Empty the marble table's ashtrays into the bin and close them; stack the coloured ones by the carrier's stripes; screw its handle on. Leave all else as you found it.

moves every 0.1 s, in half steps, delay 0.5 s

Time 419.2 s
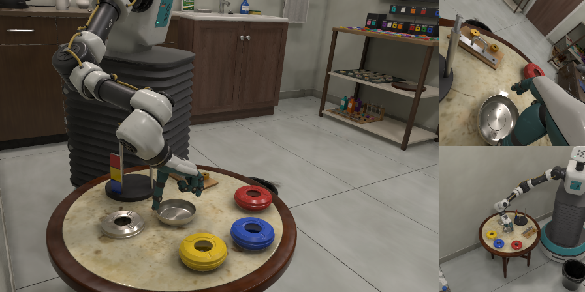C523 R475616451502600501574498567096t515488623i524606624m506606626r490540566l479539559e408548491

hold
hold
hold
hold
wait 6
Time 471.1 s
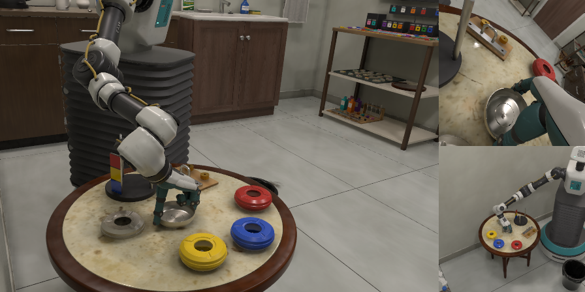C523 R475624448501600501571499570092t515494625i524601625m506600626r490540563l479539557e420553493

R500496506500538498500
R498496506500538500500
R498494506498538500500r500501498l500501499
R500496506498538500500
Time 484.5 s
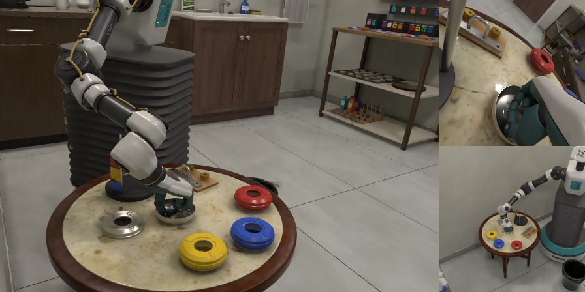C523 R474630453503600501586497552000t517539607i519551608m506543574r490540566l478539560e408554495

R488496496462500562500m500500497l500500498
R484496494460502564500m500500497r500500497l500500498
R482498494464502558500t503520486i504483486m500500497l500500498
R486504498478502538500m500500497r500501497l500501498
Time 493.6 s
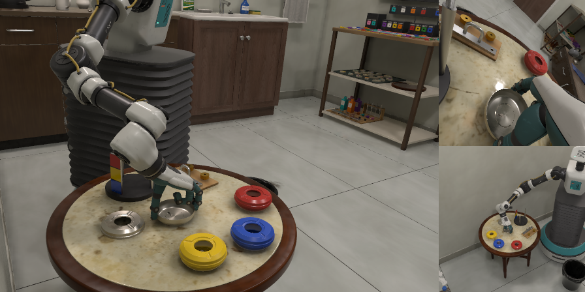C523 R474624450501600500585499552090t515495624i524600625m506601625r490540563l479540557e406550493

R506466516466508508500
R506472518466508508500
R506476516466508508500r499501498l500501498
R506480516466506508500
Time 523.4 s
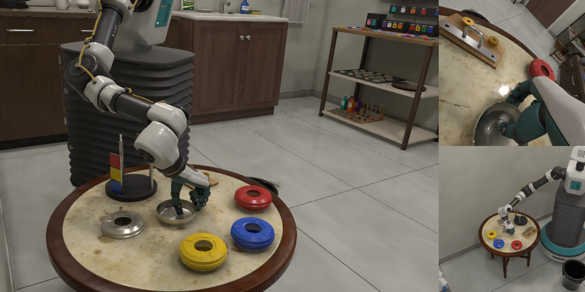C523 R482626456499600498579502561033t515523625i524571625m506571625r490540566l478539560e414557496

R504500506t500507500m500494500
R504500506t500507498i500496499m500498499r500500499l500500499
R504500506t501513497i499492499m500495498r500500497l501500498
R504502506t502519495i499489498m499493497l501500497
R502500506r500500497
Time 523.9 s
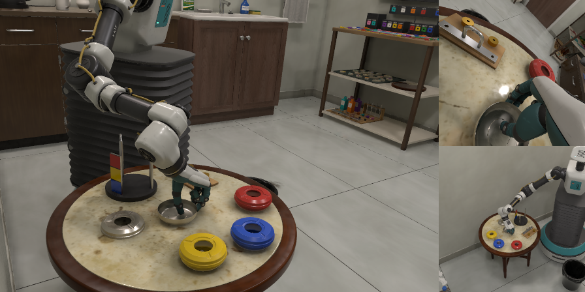C523 R482626456498600498579502561026t515525625i524565626m506567626r490540566l478539560e414557497

Rr500500497l501500497
Rt499491503i501505502m501503502r500500502l500500502
Rt498488503r500500502l500500502
Rt498487503i501507501r500501503l500500503
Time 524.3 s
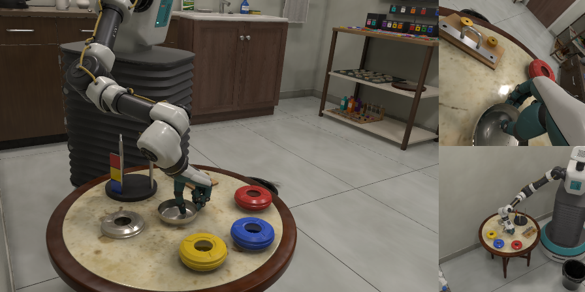C523 R483626457498600498579503561019t515529625i524563625m506564625r490540565l478539559e414557497

Rt499490502i501506501r500500502
Rt500493501l500500501
R500496502
Rt500496501
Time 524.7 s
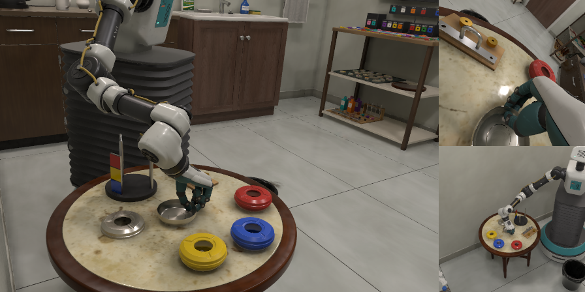C523 R484626457499600498579502561001t516541622i523556624m506558624r490540562l479539556e415558497

hold
Rt500500501i500501500
Rt500501500i499499500
Rt500502500i499498500
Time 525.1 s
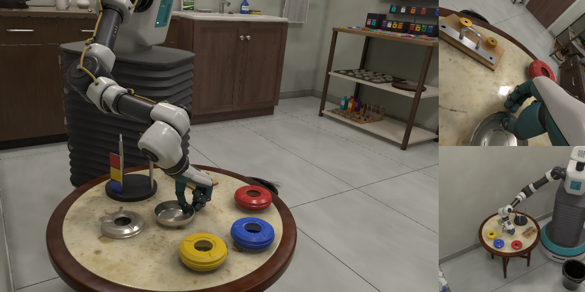C523 R484626457499600498579502561016t514531625i524562626m507561625r490540566l479539559e414558497

Rt500499499i500501499m500503500
R494488500
R490476496
R486466492t501500500
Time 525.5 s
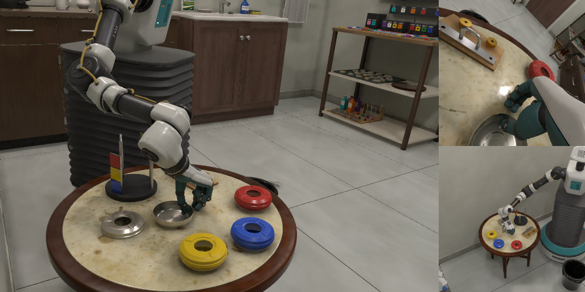C523 R484626457499600498579502561019t515528626i524564626m507561625r490540566l479539560e415558497

R484468492t501501500
R488476494
Rt500501500
hold
hold
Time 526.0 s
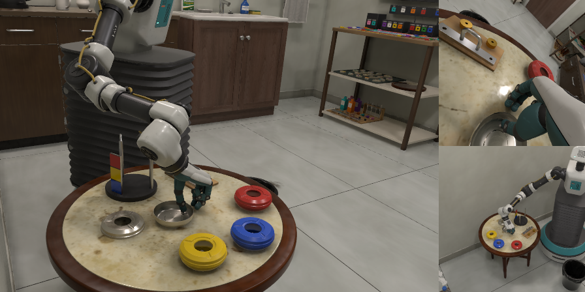C523 R483624457499600498579502561021t514528625i524564625m507564625r490540566l479539560e413556496

R500496502
Rt500504500i500498501m500497500
R500496502502494498500i500497501
R500498504504486496500t500503499i499500500m500499499
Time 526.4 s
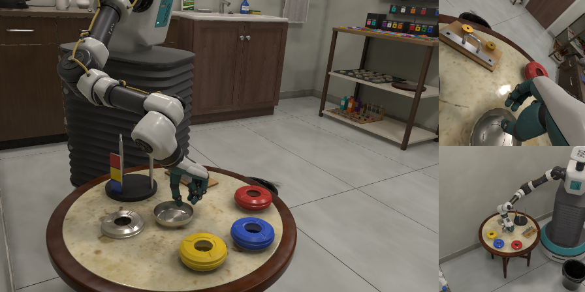C523 R481620455499600498579502561020t515529625i524564625m507564625r490540566l479539560e410553494

R500498504506482494500t500501500i500498500m500499500
R500498504504484494500
R500504504502490496500i500498500
R500514504
R498518504500498500500
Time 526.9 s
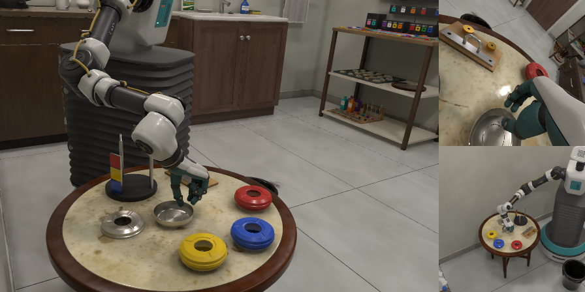C523 R481620455500600499577501563015t515532625i524563626m507562625r490540566l479539560e411553494

R498518502
R500514502
R500510502
R498504502
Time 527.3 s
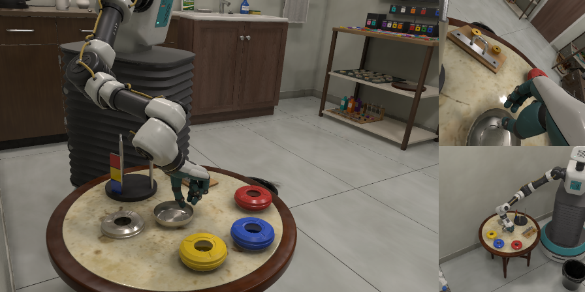C523 R482622456503600502571496570014t515532625i524561626m507561625r490540566l479539560e415554494

hold
Rt499499500
hold
hold
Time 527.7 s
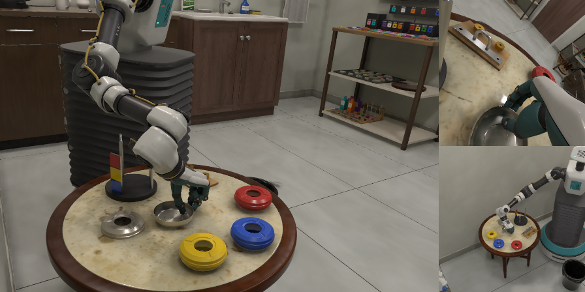C523 R482626456503600502570496571013t515533625i524561625m507561625r490540566l479539560e419556496

Rt499503500i500495500m500495500
R502500506
Rt500504500i500494500m500494500
R504502508t500505500i500494500m500494500
Ri500497500m500494500
Rt500506499i500500499m500500499
Rt500507499
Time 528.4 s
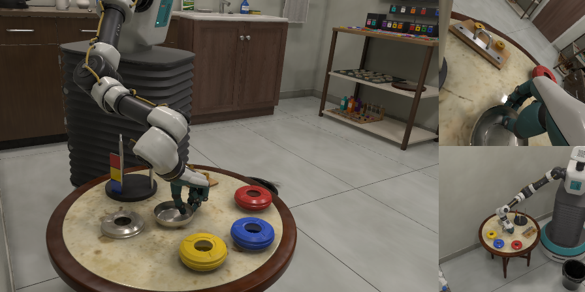C523 R481626456503600502570497571011t515534624i524560626m507560626r490540566l479539560e419556496

hold
Rt500506500
Rt500506500
Rt500507499
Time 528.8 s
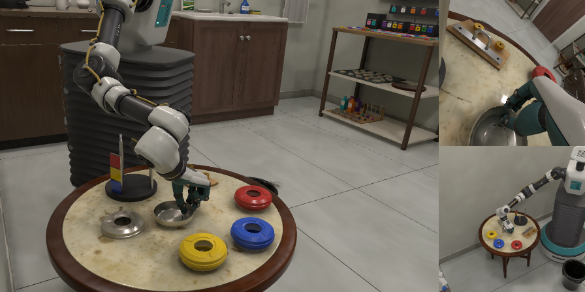C523 R482626456503600502570497571004t515535625i524555626m507555626r490540566l479539560e419557496

hold
Rt500509497i499497499m499496499r500501499l500500499
Rt501512495i499494498m499494497r500500498l500500498
R498500504t501508497i499496499m499496498
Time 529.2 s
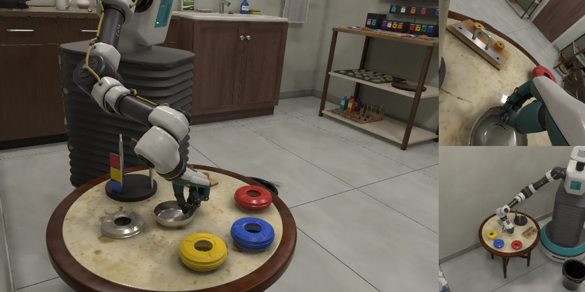C523 R482626456503600502570497571002t515539625i524556625m507556625r490540566l479539560e419557496

R498494504t500498499i499502500m500502499r500500499l501500500
R498492504t500489500i500507500m500507500r500500501l500500501
R498488504t500486500i500508500m500508500l500500502
R496482502
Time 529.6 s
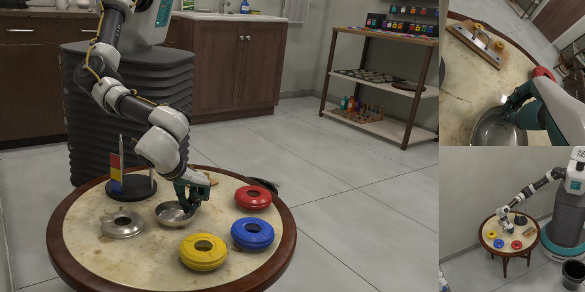C523 R482626456503600502570497571000t515542625i524557625m507557626r490540566l479539560e419557496

R494474498t500494500
R490472494
R488474492
R490482492
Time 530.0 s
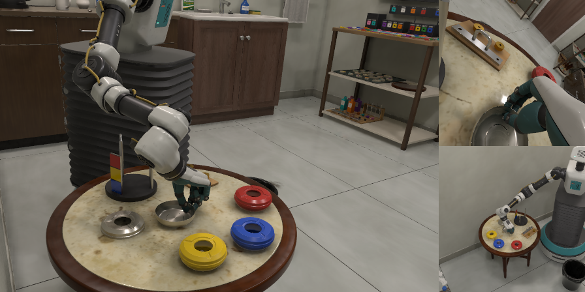C523 R482626456503600502570496571007t515538624i524560625m506560625r490540565l479539559e419556496

hold
hold
hold
R500496506510498492500t500501500i500499500
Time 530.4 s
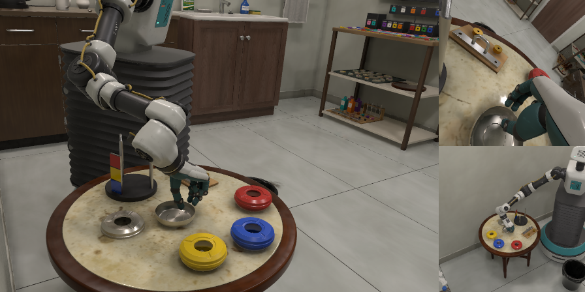C523 R481621455503600502570496571020t515529624i524565625m506565625r490540566l478539560e416554494

R504498508520496482500t500506499i499497499m500498499l500500499
R506498508522496478500t500504500i500496500m500495500l501500500
R506500510520496480500t500504499i500498499m500498499
R502510508512496488500t500501500i500498500m500497500
R500520506t500504499
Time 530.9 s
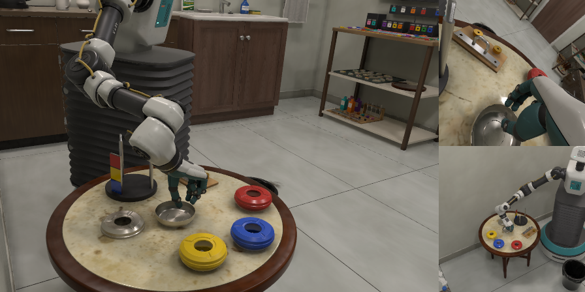C523 R480620454503600502570496571020t515529624i524565625m506565625r490540566l478539560e415553494

R498522504t500499501i500499501m500499501
R498516502t500503500i500499500m500499500l500500499
Rt500498500i500501500m500501500l499500500
R498500504t500498501i501500500m500500501
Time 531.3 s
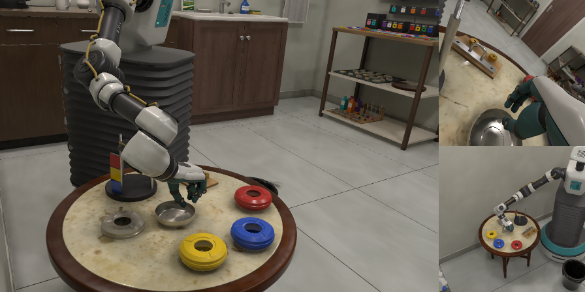C523 R482621456516597517567477571013t515533624i524561625m506561625r490540566l479539560e422553493

Rt499496501i500500501m500500501
R498498506t499495501i500499500l501500500
Rm500500499l501500500
Rt499494501
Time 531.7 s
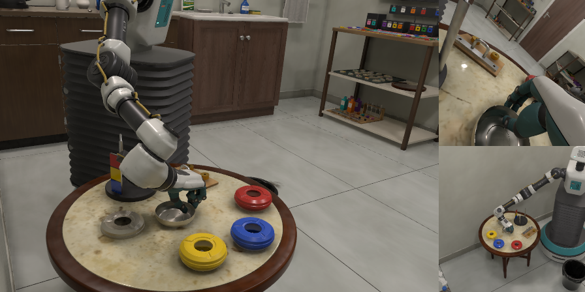C523 R482625456518597519566474571010t515535624i524560625m506560625r490540566l479539560e430552493

hold
Rt499501501i500496500m500495500
R498498506t500501501m500496500
R500498508t500502501i500496500m500496500
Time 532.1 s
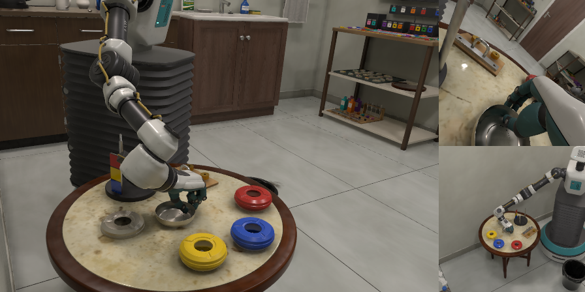C523 R482625456517597519565474571009t515536624i524560625m506560626r490540566l479539560e430552493

R502498510t500503500i499500500m500495500
Rt500503500i500501500
Rt500504500m500495500
Rt500502500i500498500m500498499
Rt500508497i499494498m500495497r500501498l500500498
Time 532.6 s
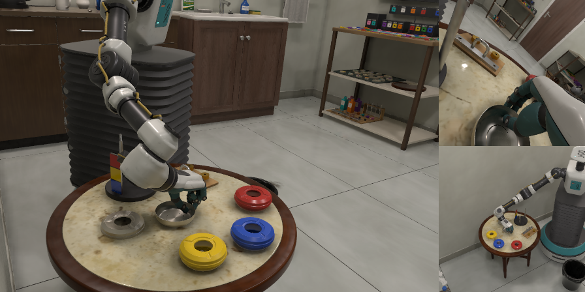C523 R482625456517597519566474571005t515537624i524557625m506557625r490540566l479539560e430552493

Rt501513495i499491498m499492496r500500497
Rt501514495i499491497l501500497
Rm499492496r500500497
Rr500500497l501501497
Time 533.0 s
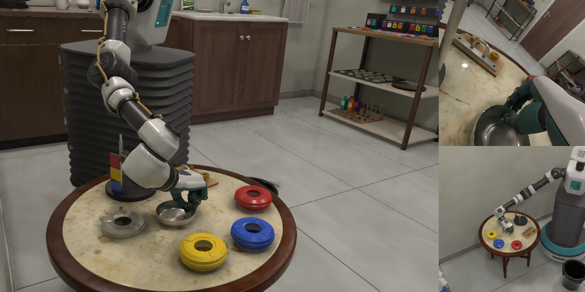C523 R483625457517597519566475571001t515540624i524557625m506554626r490540566l479539560e429553494

hold
Rr499500497l500500498
R498496504l500500498
R498492504t500505498i499498499m500497498r499500500l501500500
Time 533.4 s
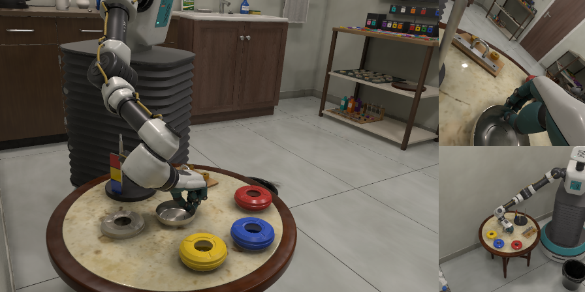C523 R483625457517597519566474571000t516542624i524555625m506554626r491540563l479539557e429553494

R498490504t500495500i500505500m500505499r500500502l501499502
R498488504t499488500i501509500m500510499r500500506l500499505
R496484504t500487501i501510500m500510500
R494478500i499507501
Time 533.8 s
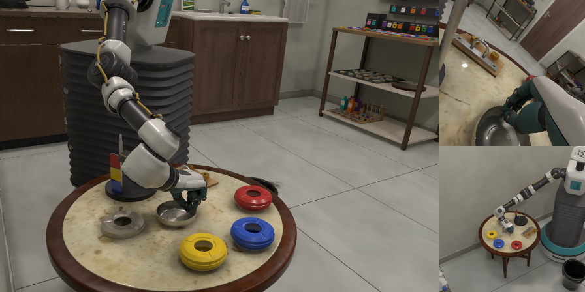C523 R483625457517597519566475571000t516542624i524554625m506554626r491540560l479540555e429553494

R492472498i499503500r500500502l500500501
R490472494t500499500i499500500l500500501
R488476492
R492484496
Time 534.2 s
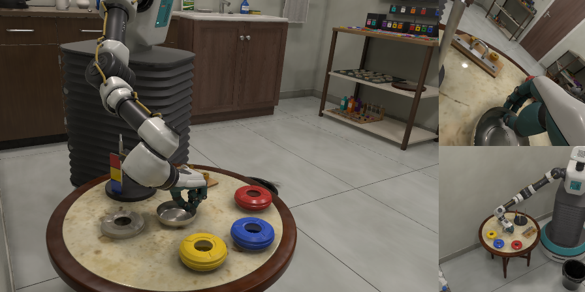C523 R483624457517597519566475571010t515535624i525560625m506560625r490540563l479539557e428553494

hold
hold
hold
hold
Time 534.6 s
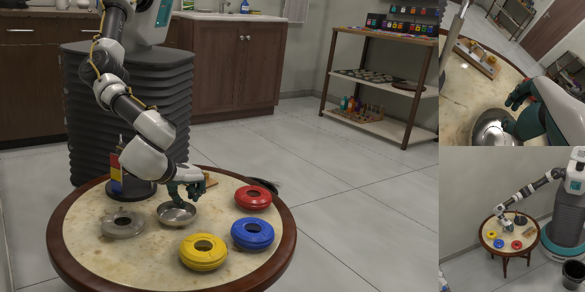C523 R481620455517597519566475571021t515529624i524564625m507565625r490540566l478539559e424552492

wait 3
R496496504504512506500
R494496502508524512500
R492494500510532516500
R492494498510534518500
R492496498510534518500
R492496498510532518500
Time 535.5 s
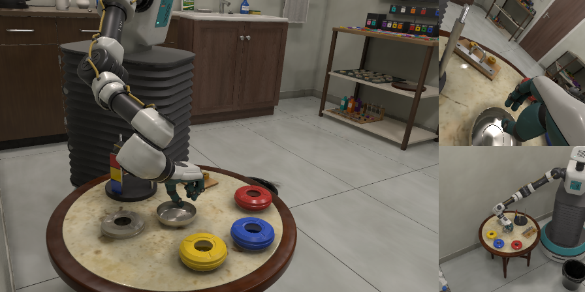C523 R481619455517597519566474571020t515529624i524564625m507565625r490540566l478539559e424551492

R492496500510532518500
R492496498508534518500
R492496498508534518500
R492496498510532518500
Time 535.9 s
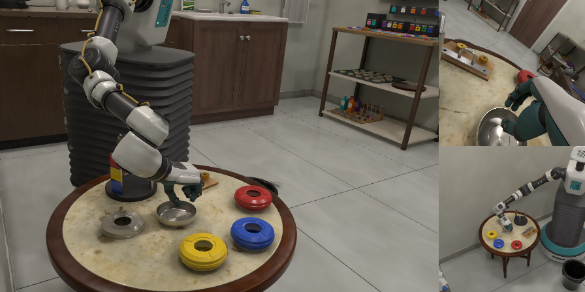C523 R479619455511597522581478554020t515529624i524564625m507565625r490540566l478539559e417551492

R492496498510530516500
R494496498508526514500
R496496500504516508500
hold
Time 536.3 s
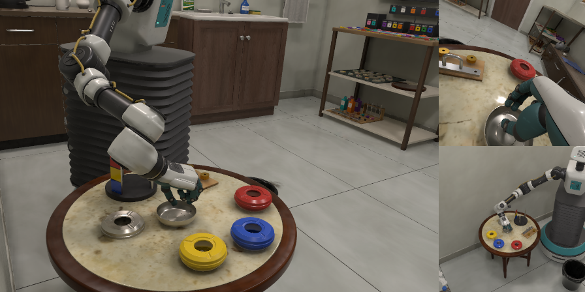C523 R478619454504596527594487532020t515529624i524564625m507565625r490540566l478539559e411550492

R498496502500502500500
hold
hold
Rt500499501i500502501m500499499
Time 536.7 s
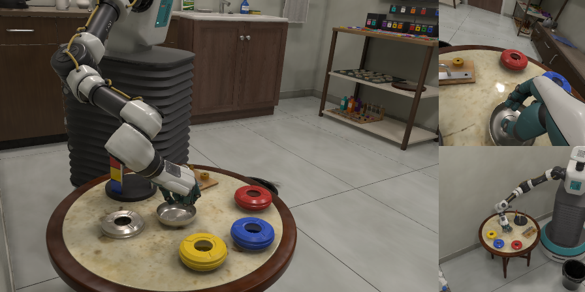C523 R476619453499594534599497511020t515529624i524564625m507565625r490540566l478539559e407549492

Rt499490502i499512503m499492494
Rt499476502i497527502m499481477
Rt500466500i495533499m499480461
Rt500468497i495529496m501488458
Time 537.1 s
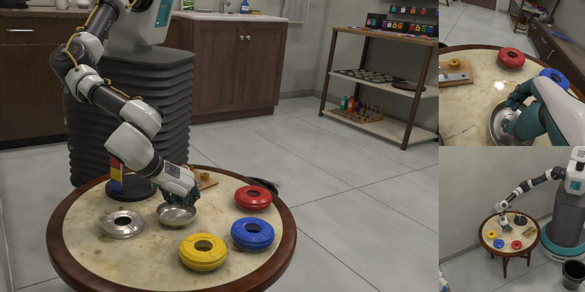C523 R476619453499594534600498508020t515529624i524564625m507565625r490540566l478539559e406549492

Ri494517496m501499474
Rt500490498m500500488
Rm500500496
hold
Rt501513501i500488501
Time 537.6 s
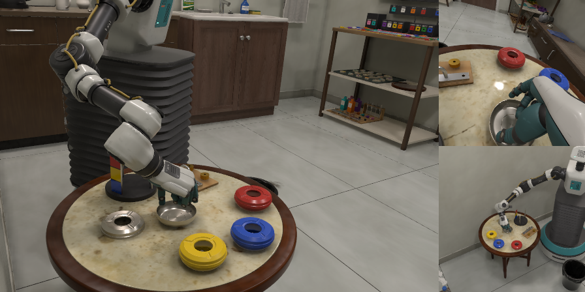C523 R476619453499594534600498508051t515503626i520594627m506544594r490540566l478539559e406549492

Rt501514501
Rt500512501i500487501
Rt500511500i500489500
Rt500512500i500488500
